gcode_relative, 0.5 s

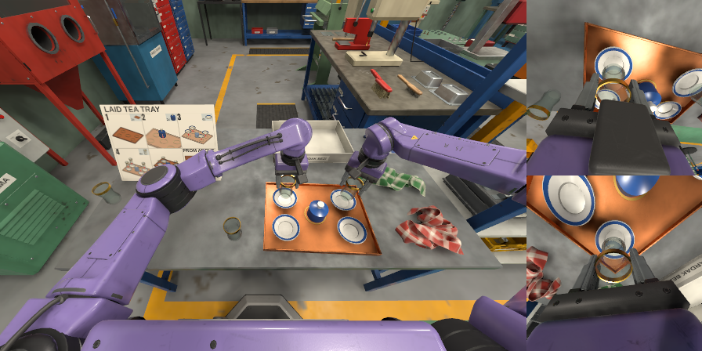R 489 -306 907, 0 0 -100, 61 80 0, 54. L 498 -83 907, 0 0 -100, 0 -100 0, 54. Base. Head 0 50. Camera 128 0 1392, 64 0 -77, 0 -100 0

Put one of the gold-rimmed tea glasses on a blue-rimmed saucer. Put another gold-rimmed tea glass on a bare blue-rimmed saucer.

T1 G91 G1 X-1.7 Y2.4 Z-23.5 A0.0 B0.0 C0.0 S51.1
T2 G91 G1 X-1.3 Y-0.6 Z-23.5 A0.0 B0.0 C0.0 S51.1
